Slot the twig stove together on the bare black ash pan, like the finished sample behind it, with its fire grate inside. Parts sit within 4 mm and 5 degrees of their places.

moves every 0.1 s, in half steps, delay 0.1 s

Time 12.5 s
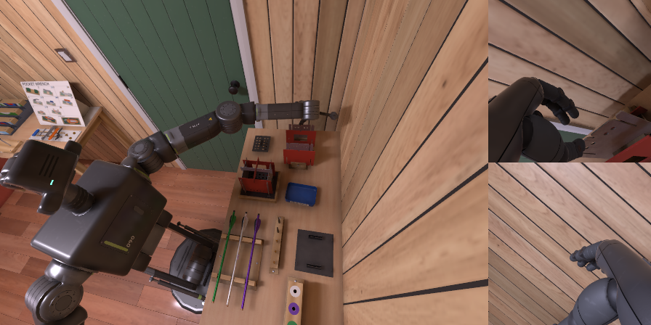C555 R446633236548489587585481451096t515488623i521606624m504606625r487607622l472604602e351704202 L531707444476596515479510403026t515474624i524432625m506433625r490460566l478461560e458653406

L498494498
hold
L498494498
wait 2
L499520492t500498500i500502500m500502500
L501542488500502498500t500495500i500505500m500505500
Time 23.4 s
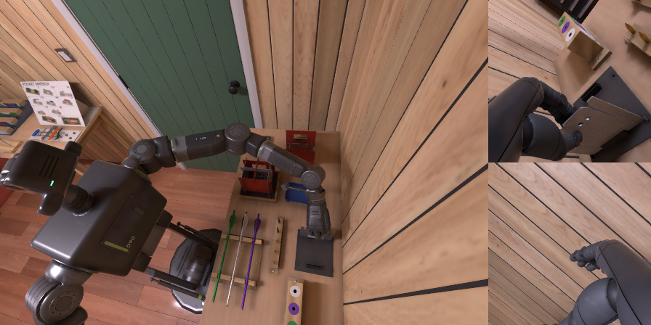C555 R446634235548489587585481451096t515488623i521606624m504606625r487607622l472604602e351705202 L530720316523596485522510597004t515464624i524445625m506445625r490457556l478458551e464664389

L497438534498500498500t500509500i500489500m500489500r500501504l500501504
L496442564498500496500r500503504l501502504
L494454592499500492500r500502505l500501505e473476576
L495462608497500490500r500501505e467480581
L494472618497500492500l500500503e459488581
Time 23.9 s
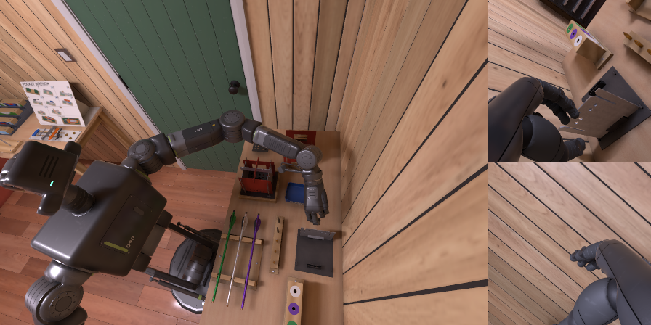C555 R446634235548489587585481451096t515488623i521606624m504606625r487607622l472604602e351704202 L529706330528595484522510597026t515473624i524433626m506432625r490460563l479461557e461659400

L494480620497500492500r500500502e460492573
L492484620499500492500l500500501
L494486618499500490500r500500501
L494490620499500490500
L494494620497500490500
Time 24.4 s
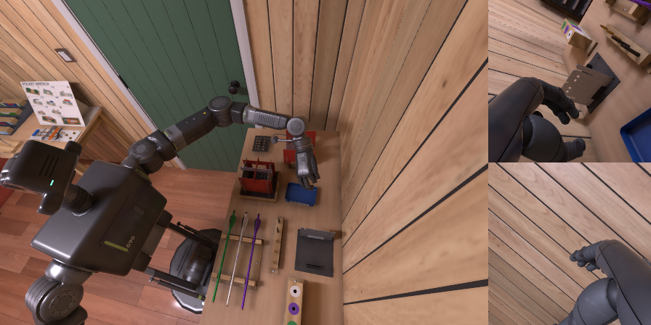C555 R446634236548489587585481451096t515488623i521606624m504606625r487607622l472604602e351705202 L528702361536591482523510597026t515474625i524433626m506432625r490460566l478461559e449656419

L494498618497500492500
L494500620499500492500
L494504616499500490500e471492528
L494510616499500490500
L494518614499500490500
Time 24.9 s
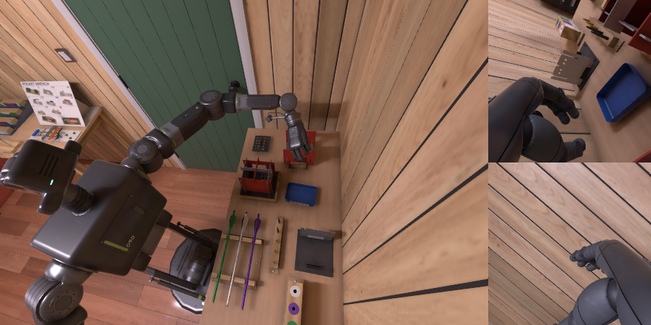C555 R446633236548489587585481451096t515488623i521606624m504606625r487607622l472604602e351704202 L526702392544587480524510597026t515474625i524433626m506432625r490460566l478461559e439656429

L493526606499500492500
L495534578499500494500
L498538550500500496500
L500524520
L500506504
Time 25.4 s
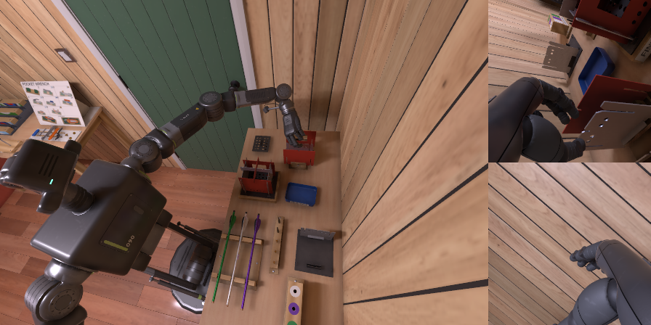C555 R446633236548489587585481451096t515488623i521606624m504606625r487607622l472604602e351704202 L525710414549584479525510596026t515474625i524433626m506432625r490460566l478461559e437658430

L498498498
hold
hold
hold
L500498496
hold
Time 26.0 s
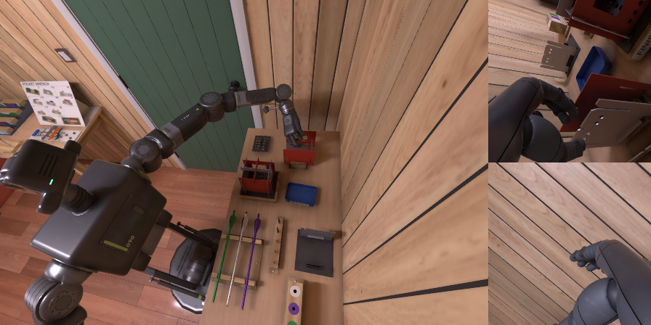C555 R446633236548489587585481451096t515488623i521606624m504606625r487607622l472604602e351704202 L525711414549584479524510597026t515474625i524433626m506432625r490460566l478461559e437659430

hold
hold
L499504494t500495500i500506500m500505500
L497512490502502498500
L497524492t500495500i500506500m500505500
L498530498t500495500i500506500m500505500
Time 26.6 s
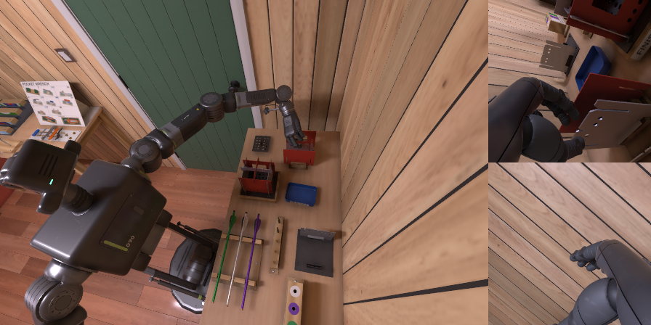C555 R446633236548489587585481451096t515488623i521606624m504606625r487607622l472604602e351704202 L525712413549584479525509596019t515470625i524437626m506436625r490460566l478461559e437659430

L500528498t500495500i500506500m500505500
L500518498t500495500i500506500m500505500
Lt500495500i500507500m500505500
Lt500495500m500504501
Lt499495500m500505500
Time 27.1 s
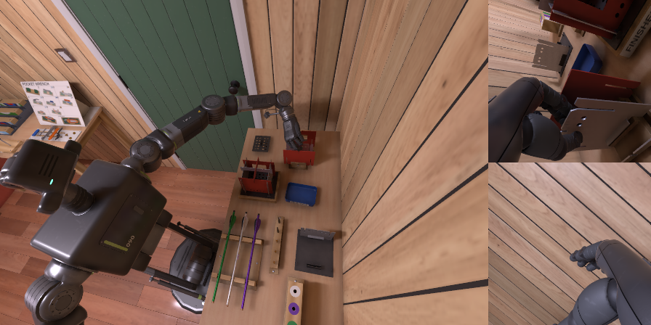C555 R446633236548489587585481451096t515488623i521606624m504606625r487607622l472604602e351704202 L525718413550584479525509596004t516463625i524446626m506444625r490460566l478461559e438662429

Lt500498499i499504499m500501500
Lt501490496i498507497m500503497r500500499l501500499
Lt502482492i497511495m499506495r500500497l501500497
Lt503477490i496513495m499509495
Lt502478491m499508496r500500497l501500497
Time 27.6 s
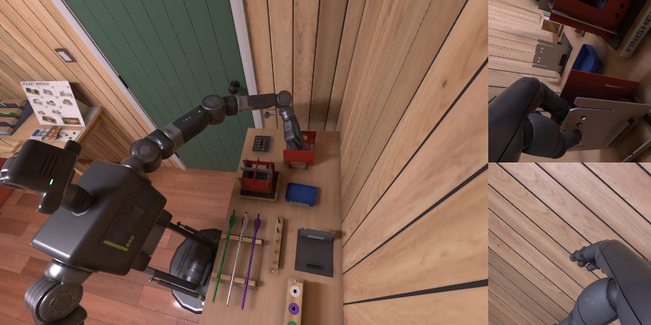C555 R446633236548489587585481451096t515488623i521606624m504606625r487607622l472604602e351704202 L525718413550584480525509596000t515461624i524449626m506448624r490460565l479461558e438662429

Lt502479491r500500497l501499498
Li497513494l501499498
L498486498r500500497l500500498
L498472498
L498458498r500499497l500500498
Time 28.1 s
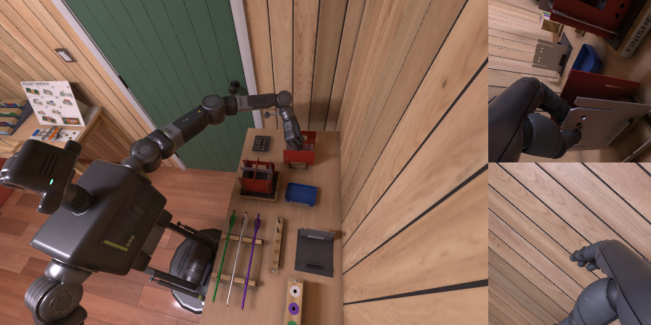C555 R446633236548489587585481451096t515488623i521606624m504606625r487607622l472604602e351704202 L525718413549584480525508596000t516460624i526449626m506448624r491460560l479460554e438661429

L498452498
L498464500
Lr499499498l500499499
hold
hold
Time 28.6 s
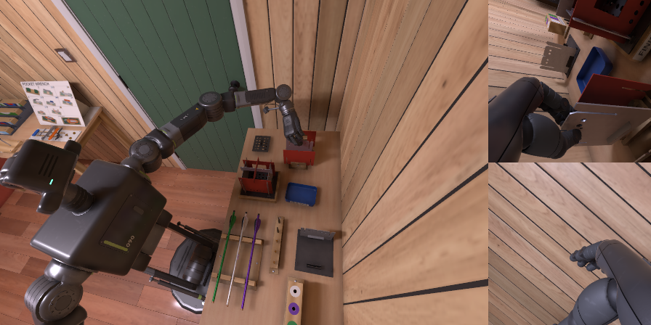C555 R446633236548489587585481451096t515488623i521606624m504606625r487607622l472604602e351704202 L525710413550584480525508596000t515460624i526450625m506447624r490459557l479460552e437659430

L498468498t502480492i494510496m500507497r500498499l500499499
L498436496t502483493i495509496m500506497e497476508
L498404498t502485494i496509496m499505497e491464509
L496394498t502487496i497509497m499504498
L497400494t502488496i497508497
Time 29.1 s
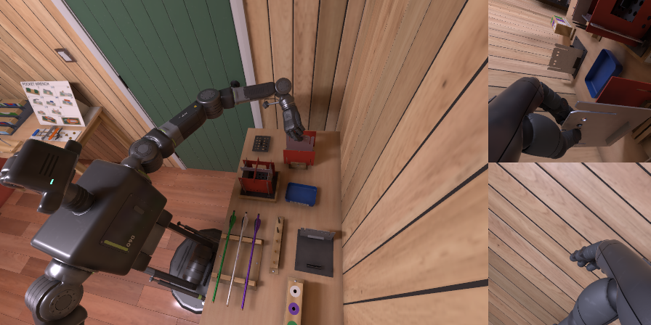C555 R446633236548489587585481451096t515488623i521606624m504606625r487607622l472604602e351704202 L525699413550584480525508596000t515460624i525450625m507447625r490457556l478459551e436655432

L498420480t502489496i497508497
L499440446498498500500i497507497m500504498
L497454413t502488496i498503499
L498464389500498500500i499501499
L496472379500498500500t503488496m500503498
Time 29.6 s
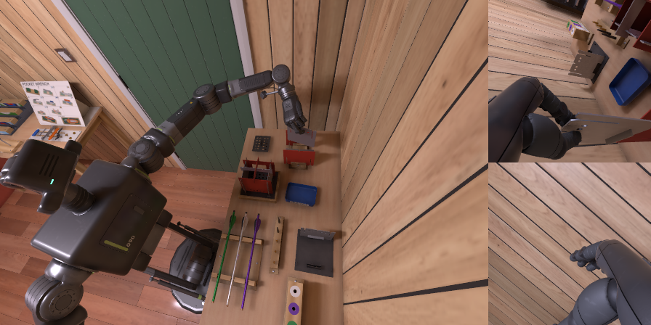C555 R446633236548489587585481451096t515488623i521606624m504606625r487607622l472604602e351704202 L525680403550584480524509597000t514462625i523452625m506447625r490457556l478459551e435650433

L495480377498498500500
L495486375498498500500e517494487
L495490375498498500500m499503499
L495492375498498500500
L495496377498498500500
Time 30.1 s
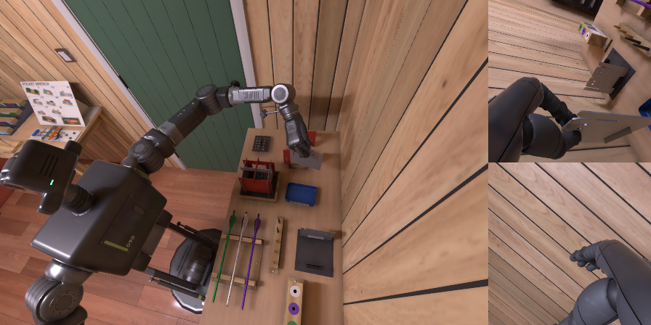C555 R446633236548489587585481451096t515488623i521606624m504606625r487607622l472604602e351704202 L524676371550584480522509597000t515462624i523451625m507446624r490457556l478459551e439650430

L495498373
L495502377500496500500
L495506377e542496451
L496508379498498498500e541494449
L495512375498498498500
